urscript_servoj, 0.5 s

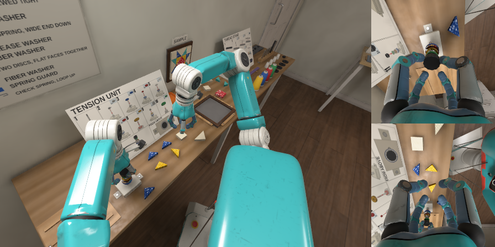R joints 148 69 -93 109 135 -94 -44, 377 -175 194, -1 0 -100, -38 92 0, 34, tips 0 -24 123, 23 0 123, 0 23 123, -23 0 123. L joints 132 39 -91 77 -57 91 -108, 508 54 125, -1 0 -100, -99 -16 0, 34, tips 0 25 123, 30 0 125, 0 -22 123, -23 0 123. Torso joints 173. Camera 265 248 676, 15 -67 -73, -94 -33 10
servoj([2.5747, 1.1998, -1.6315, 1.9069, 2.3534, -1.6462, -0.7634]) # right
rq_move(187) # right
set_thumb([0.000, -0.024, 0.123]) # right
set_index([0.023, 0.000, 0.123]) # right
set_middle([0.000, 0.023, 0.123]) # right
set_ring([-0.023, 0.000, 0.123]) # right
servoj([2.3103, 0.6826, -1.5897, 1.3366, -0.9914, 1.5921, -1.8810]) # left
rq_move(186) # left
set_thumb([0.000, 0.025, 0.123]) # left
set_index([0.030, 0.000, 0.125]) # left
set_middle([0.000, -0.022, 0.123]) # left
set_ring([-0.023, 0.000, 0.123]) # left
set_torso([0.173])

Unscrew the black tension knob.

rq_move(185) # right
set_index([0.024, 0.000, 0.123]) # right
set_middle([0.000, 0.024, 0.123]) # right
set_ring([-0.024, 0.000, 0.123]) # right
servoj([2.3159, 0.6576, -1.5843, 1.3367, -0.9898, 1.5877, -1.8543]) # left
rq_move(185) # left
set_thumb([0.000, 0.024, 0.124]) # left
set_index([0.023, 0.000, 0.123]) # left
set_middle([0.000, -0.024, 0.122]) # left
set_ring([-0.024, 0.000, 0.123]) # left
